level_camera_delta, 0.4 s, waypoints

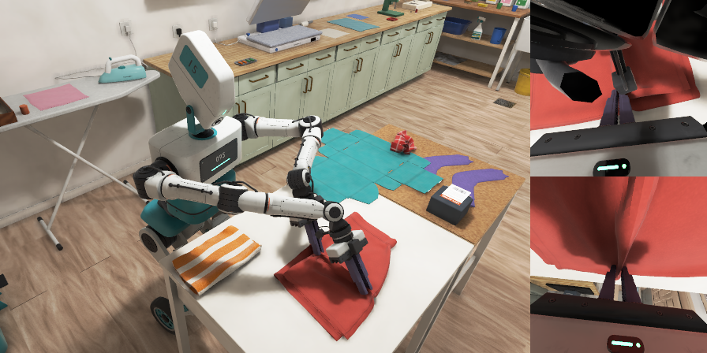R 336 927 710, 43 75 -50, 76 0 65, 13. L 210 926 860, 31 88 -36, -76 0 -65, 5. Base. Camera 1099, 2 59 81, 100 -3 0

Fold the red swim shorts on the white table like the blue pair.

R500502501500500500513 L499503500500500500521 B500500500
